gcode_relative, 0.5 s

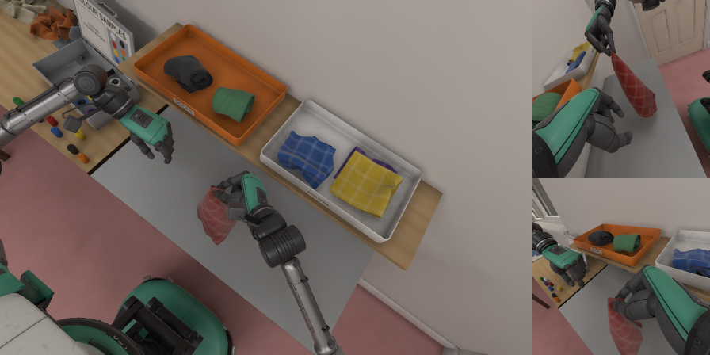R 488 29 371, -23 68 -70, 94 34 1, 0, tips 15 39 125, 17 52 126, 6 45 63, -10 43 56, -22 42 51. L 478 224 309, -11 -16 -98, -28 95 -12, 16, tips 15 -25 124, 15 -69 125, 6 -44 74, -10 -40 66, -22 -39 60. Base. Camera 322 -132 978, 38 15 -91, 58 -81 11

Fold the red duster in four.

T1 G91 G1 X1.2 Y-8.5 Z10.6 A-7.7 B-2.6 C5.1 S0.0
T2 G91 G1 X2.4 Y17.4 Z-37.0 A-5.2 B12.4 C14.8 S16.3
